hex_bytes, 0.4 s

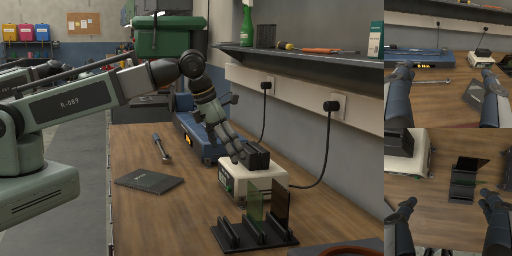R 87 296 968, 35 93 12, 37 -2 -93, 122, tips 0 -70 145, 12 69 147, -12 69 147. L -301 205 1516, 95 29 7, 9 -6 -99, 126, tips 0 75 145, 12 -74 147, -12 -74 147. Camera 520, 0 24 97, 100 0 0

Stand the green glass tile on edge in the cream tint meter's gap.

7E7A0B97F7AFA788C4086800800800800800800800800800800800800800800800000800800800800800800800800800
